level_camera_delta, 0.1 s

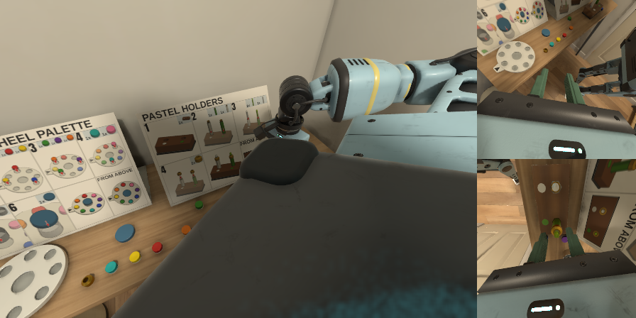R 125 411 394, -1 100 0, -63 0 77, 36. L -447 298 -125, 39 63 67, 87 -2 -49, 34. Base. Head -54 46. Camera 547, 0 72 70, 100 0 0

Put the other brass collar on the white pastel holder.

R482469491497488500500 L500500500 B500500500
